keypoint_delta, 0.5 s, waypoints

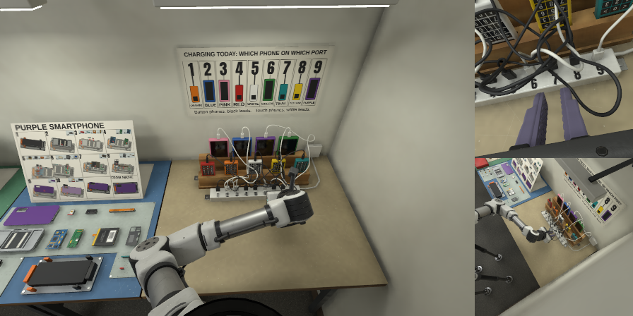R 143 639 478, -3 72 70, 100 0 5, 17. Base. Head -3 44. Camera 725, 0 69 72, 100 0 0

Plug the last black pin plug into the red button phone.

R416453462463536452539536456 B500500500
